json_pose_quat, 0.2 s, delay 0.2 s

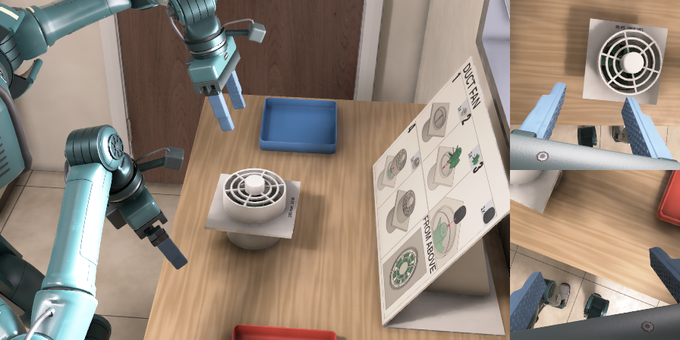R 388 -111 145, 35 20 -91, 49 -87 0, 110. L 484 133 211, 30 -7 -95, -24 -97 0, 60. Base. Camera 546 -974 941, -2 79 -61, 100 3 1
{"right": {"position": [0.388, -0.111, 0.145], "rotation": [0.051, -0.946, -0.247, -0.201], "gripper": 0.110}, "left": {"position": [0.484, 0.133, 0.211], "rotation": [0.018, 0.981, -0.119, 0.154], "gripper": 0.060}, "base": [0.000, 0.000, 0.000]}

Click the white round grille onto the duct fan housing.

{"right": {"position": [0.389, -0.112, 0.145]}, "left": {"position": [0.480, 0.141, 0.216], "rotation": [0.012, 0.984, -0.099, 0.150]}}
